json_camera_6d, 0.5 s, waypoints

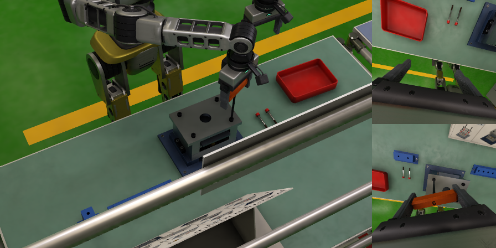R 134 -83 1570, -2 60 80, -63 61 -48, 89. L 226 -269 1769, -2 60 80, -88 36 -29, 110. Base. Camera 2374, 2 -60 -80
{"right": {"position": [0.134, -0.083, 1.570], "rotation": [0.775, 0.514, -0.368, -0.632, 0.611, -0.477], "gripper": 0.089}, "left": {"position": [0.226, -0.269, 1.769], "rotation": [0.466, 0.711, -0.528, -0.885, 0.361, -0.295], "gripper": 0.110}, "base": [0.000, 0.000, 0.000]}

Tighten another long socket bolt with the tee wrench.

{"right": {"position": [0.134, -0.081, 1.571], "rotation": [0.341, 0.756, -0.559, -0.940, 0.260, -0.221], "gripper": 0.079}, "left": {"position": [0.226, -0.268, 1.768], "rotation": [0.466, 0.711, -0.527, -0.884, 0.359, -0.298], "gripper": 0.110}, "base": [0.000, 0.000, 0.000]}
